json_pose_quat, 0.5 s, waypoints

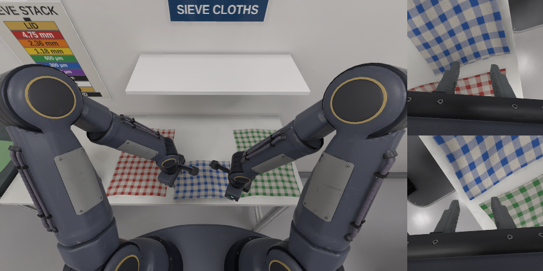R 308 -114 72, 8 -2 -100, 91 -41 8, 49. L 355 110 72, 8 -2 -100, -91 40 -8, 47. Base. Head 0 52. Camera 48 0 748, 61 0 -79, 0 -100 0
{"right": {"position": [0.308, -0.114, 0.072], "rotation": [0.031, 0.838, 0.544, 0.029], "gripper": 0.049}, "left": {"position": [0.355, 0.110, 0.072], "rotation": [0.029, -0.547, 0.836, -0.029], "gripper": 0.047}, "base": [0.000, 0.000, 0.000], "head": [0.001, 0.909]}

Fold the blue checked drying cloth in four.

{"right": {"position": [0.315, -0.117, 0.076], "rotation": [0.003, 0.885, 0.465, 0.002]}, "left": {"position": [0.385, 0.113, 0.076], "rotation": [0.000, -0.462, 0.887, 0.000], "gripper": 0.050}}
